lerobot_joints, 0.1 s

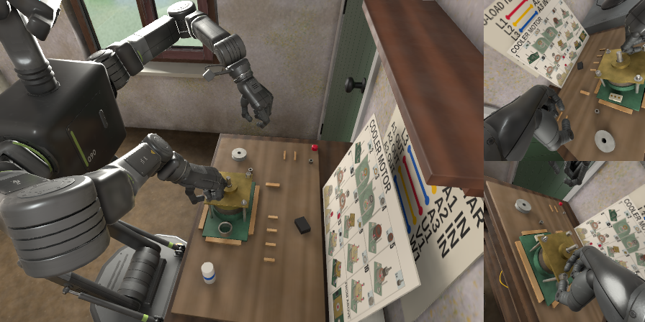R joints 121 27 -121 135 54 -59 87, 364 -44 102, 7 -11 -99, 85 53 0, 9, tips 17 30 107, 18 64 108, 7 44 74, -10 40 66, -22 39 59. L joints 109 64 -101 117 86 -56 22, 455 206 165, 0 0 -100, -82 57 0, 9, tips 17 -30 106, 18 -64 108, 6 -43 74, -10 -40 66, -22 -39 60. Torso joints 291. Base. Camera 546 -530 744, -13 70 -70, 99 15 -3
{"right_j1.pos": 120.6, "right_j2.pos": 27.2, "right_j3.pos": -120.7, "right_j4.pos": 134.7, "right_j5.pos": 53.9, "right_j6.pos": -59.4, "right_j7.pos": 86.7, "right_grip.pos": 9, "right_thumb_x.pos": 17.2, "right_thumb_y.pos": 29.7, "right_thumb_z.pos": 106.6, "right_index_x.pos": 17.8, "right_index_y.pos": 63.8, "right_index_z.pos": 107.6, "right_middle_x.pos": 6.6, "right_middle_y.pos": 43.7, "right_middle_z.pos": 73.7, "right_ring_x.pos": -9.7, "right_ring_y.pos": 40.2, "right_ring_z.pos": 66.2, "right_little_x.pos": -21.5, "right_little_y.pos": 39.5, "right_little_z.pos": 59.3, "left_j1.pos": 109.3, "left_j2.pos": 63.6, "left_j3.pos": -100.6, "left_j4.pos": 117.4, "left_j5.pos": 85.5, "left_j6.pos": -55.8, "left_j7.pos": 22.3, "left_grip.pos": 9, "left_thumb_x.pos": 17.4, "left_thumb_y.pos": -29.8, "left_thumb_z.pos": 106.1, "left_index_x.pos": 18.0, "left_index_y.pos": -64.3, "left_index_z.pos": 107.8, "left_middle_x.pos": 6.4, "left_middle_y.pos": -43.2, "left_middle_z.pos": 74.4, "left_ring_x.pos": -9.8, "left_ring_y.pos": -40.2, "left_ring_z.pos": 66.0, "left_little_x.pos": -21.5, "left_little_y.pos": -38.9, "left_little_z.pos": 59.8, "t1.pos": 290.5, "forward.pos": 0.0, "left.pos": 0.0, "turn_left.pos": 0.0}

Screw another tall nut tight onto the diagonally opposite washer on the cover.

{"right_j1.pos": 120.6, "right_j2.pos": 27.4, "right_j3.pos": -120.8, "right_j4.pos": 134.4, "right_j5.pos": 54.2, "right_j6.pos": -58.8, "right_j7.pos": 86.0, "right_grip.pos": 9, "right_thumb_x.pos": 17.1, "right_thumb_y.pos": 29.1, "right_thumb_z.pos": 106.6, "right_index_x.pos": 17.7, "right_index_y.pos": 63.6, "right_index_z.pos": 107.6, "right_middle_x.pos": 6.6, "right_middle_y.pos": 43.8, "right_middle_z.pos": 73.5, "right_ring_x.pos": -9.8, "right_ring_y.pos": 40.2, "right_ring_z.pos": 66.4, "right_little_x.pos": -21.3, "right_little_y.pos": 39.5, "right_little_z.pos": 59.3, "left_j1.pos": 109.3, "left_j2.pos": 63.6, "left_j3.pos": -100.6, "left_j4.pos": 117.3, "left_j5.pos": 85.5, "left_j6.pos": -55.8, "left_j7.pos": 22.3, "left_grip.pos": 10, "left_thumb_x.pos": 17.3, "left_thumb_y.pos": -29.7, "left_thumb_z.pos": 106.2, "left_index_x.pos": 17.9, "left_index_y.pos": -64.8, "left_index_z.pos": 108.5, "left_middle_x.pos": 6.4, "left_middle_y.pos": -43.3, "left_middle_z.pos": 73.8, "left_ring_x.pos": -9.9, "left_ring_y.pos": -40.1, "left_ring_z.pos": 66.0, "left_little_x.pos": -20.7, "left_little_y.pos": -38.7, "left_little_z.pos": 59.4, "t1.pos": 290.5, "forward.pos": -0.1, "left.pos": 0.0, "turn_left.pos": 0.0}
